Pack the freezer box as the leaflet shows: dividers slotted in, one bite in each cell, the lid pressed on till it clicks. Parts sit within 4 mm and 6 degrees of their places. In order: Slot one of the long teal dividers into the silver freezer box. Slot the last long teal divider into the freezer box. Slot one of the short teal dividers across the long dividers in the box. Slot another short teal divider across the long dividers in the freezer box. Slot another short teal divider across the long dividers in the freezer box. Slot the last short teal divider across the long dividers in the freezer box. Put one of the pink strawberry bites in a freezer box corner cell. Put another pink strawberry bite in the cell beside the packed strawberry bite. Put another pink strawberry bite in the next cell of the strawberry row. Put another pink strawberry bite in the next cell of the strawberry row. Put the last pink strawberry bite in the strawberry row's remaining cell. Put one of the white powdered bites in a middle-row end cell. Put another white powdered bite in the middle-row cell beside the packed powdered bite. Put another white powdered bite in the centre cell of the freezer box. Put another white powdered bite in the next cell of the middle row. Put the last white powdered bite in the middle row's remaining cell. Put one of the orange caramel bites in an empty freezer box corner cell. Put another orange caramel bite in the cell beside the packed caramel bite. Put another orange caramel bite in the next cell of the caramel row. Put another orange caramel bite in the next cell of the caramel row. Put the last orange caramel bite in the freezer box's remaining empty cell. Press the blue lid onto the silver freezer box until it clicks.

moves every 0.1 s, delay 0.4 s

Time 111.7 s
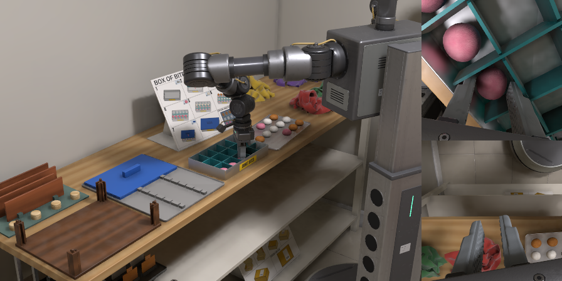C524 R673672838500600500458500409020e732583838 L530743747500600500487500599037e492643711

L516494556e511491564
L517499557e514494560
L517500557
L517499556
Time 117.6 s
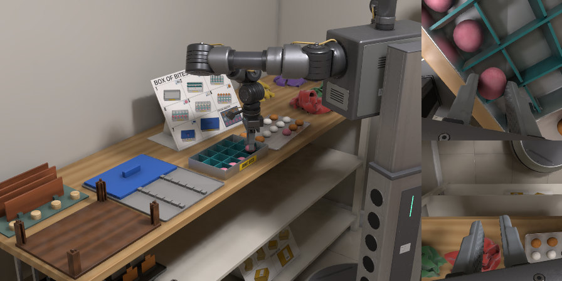C524 R673671838500600500458500409020e732583839 L539735758500600500487500599032e494639728

L500505500
L500505500
L500505500
L500506500
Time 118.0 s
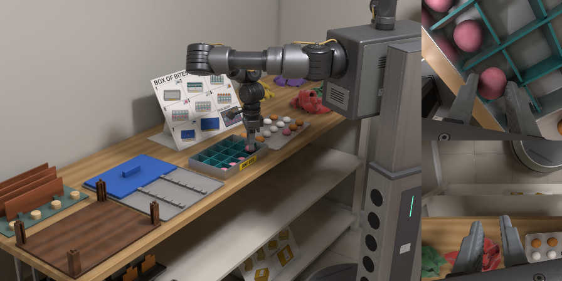C524 R673671838500600500458500409020e732583839 L539735758500600500487500599032e494639728

L500506500
L500506500
L500505500
L500505500
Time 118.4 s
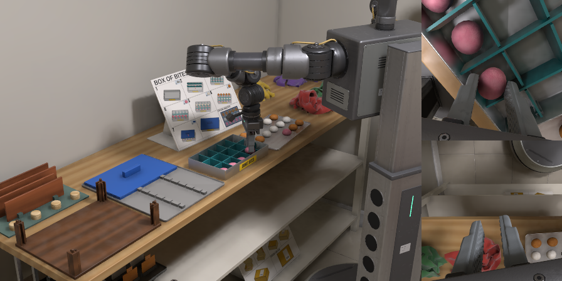C524 R673672838500600500458500409020e732583839 L539737758500600500487500599032e494641728

L499505500
L499505500
L500505500
L500506500
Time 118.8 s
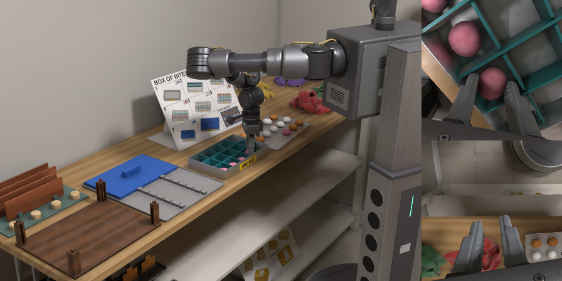C524 R673672838500600500458500409020e732583839 L539740758500600500487500599032e494643728

L500505500
hold
hold
hold
